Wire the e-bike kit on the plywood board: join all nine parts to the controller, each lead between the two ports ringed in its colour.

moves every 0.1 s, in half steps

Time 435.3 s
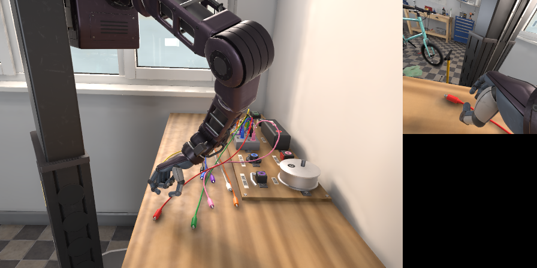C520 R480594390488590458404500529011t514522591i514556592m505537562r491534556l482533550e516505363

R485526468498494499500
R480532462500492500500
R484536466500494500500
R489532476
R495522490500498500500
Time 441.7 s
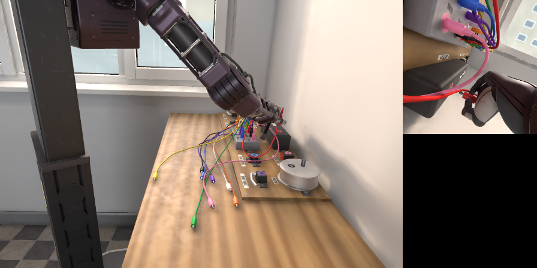C520 R581573491586537536463496593000t515530589i515548591m505538553r492536547l482535542e517527407

hold
hold
R497508501499500497500
R497516501497500495500
R497522501495500494500
R497522501
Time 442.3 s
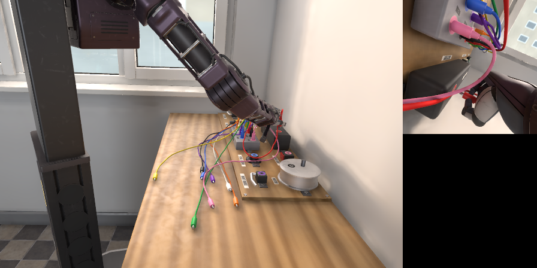C520 R581576491587535535463498593000t515530589i515548591m505538553r492536547l482535542e516528408

R498520499
R497516501
R497510501
R498506499
R498504499
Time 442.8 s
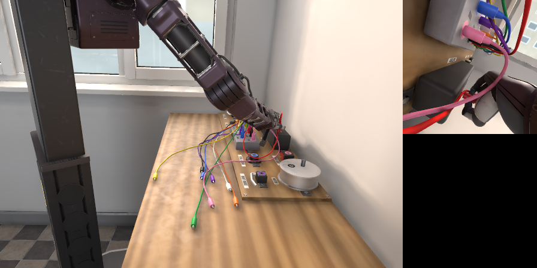C520 R581579491587535535463498593000t514530589i515548591m505538553r492536547l482535542e516528411

R498506499
hold
hold
hold
R499506497504502501500
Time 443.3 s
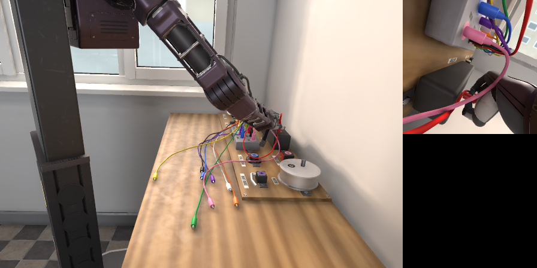C520 R581579491587535535463498593000t514530589i515548591m505538553r492536547l482535542e516528411

R499508497508502502500
R499514496508500502500
R499518497
R501520496502500501500
R501522496
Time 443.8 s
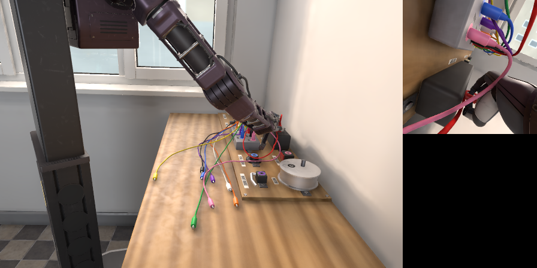C520 R581581491587534537463493593000t513530589i515548591m505538553r492536547l482535542e515529413

R499522496
R499524496499500502500
hold
hold
R501512498492502500500
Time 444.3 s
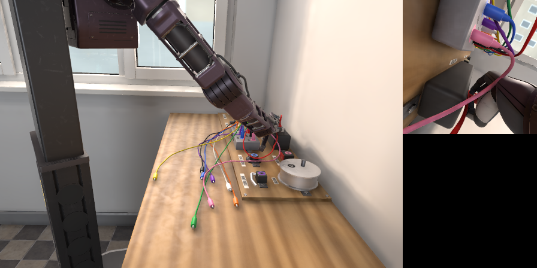C520 R581582491586534538463491593000t511531588i515549591m505538553r492536547l482535542e515529415

R501504498488502498500
R499502497
R499500497494500498500
hold
hold
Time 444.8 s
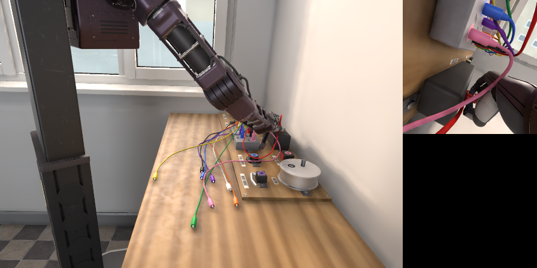C520 R581581491587535535464496593000t513531589i515549591m505538553r492536547l482535542e515529412

hold
Rt505523484i506475481m500500501r500500501l500500501
R499500497t503512493i503486491m500499504r500498502l501499503
Rt502498501i500501499m500498507r500499505l501498506
R499500497t501492502i499507500m500500505r500498507l500499504
R495500496t502491503i499508500m500500505l500499502
R489498495t501492501i499506500m500500504l500500501
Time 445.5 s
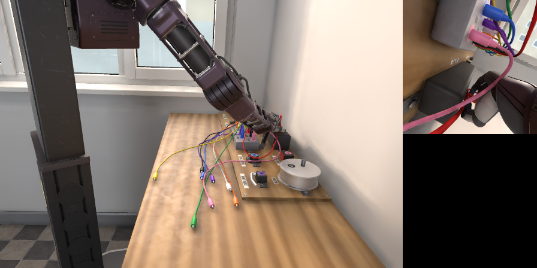C520 R581581491587535535464497593008t514525591i515555591m505537559r492533554l482534547e515529412

R478490491t500498500r500500502l500500501
R467482485i500499500
R459462470497498501500l500500501
R453444456492494504500l501499502
R447428435480486510500
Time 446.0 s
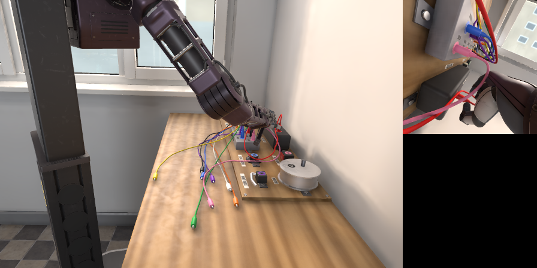C520 R574575485586537535463498593011t514523591i514556591m505536562r492533555l482533549e512531397

R437422421469478518500
R426430410458470527500e578352384
R420446400448466534500e580324412
R419470389440464538500
R421488385437466539500
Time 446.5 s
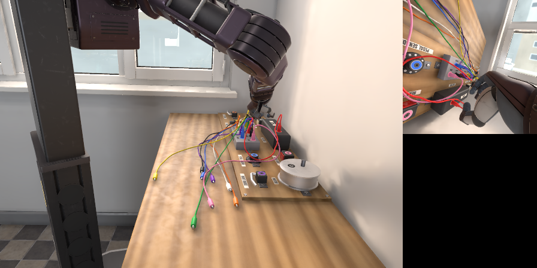C520 R556562463567566535440519578011t514523591i514556591m505536562r492533556l482533550e527498373

R416498388437464541500
R411502390439460542500
R414504393439460542500
R416508392439460542500
R419514397439462540500
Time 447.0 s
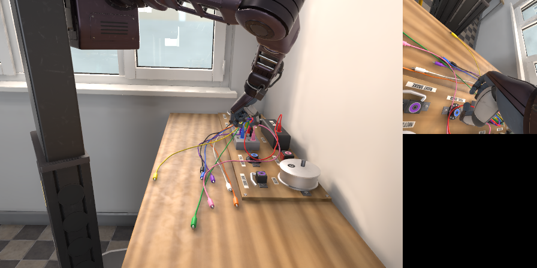C520 R535563435533594509413526542011t514523591i514556591m505536562r492533556l482533550e528486367

R420526400440462538500
R425546405442466537500
R431566411446468533500e516534543
R437588421451472529500e521542561
R445598435459474525500e521548574
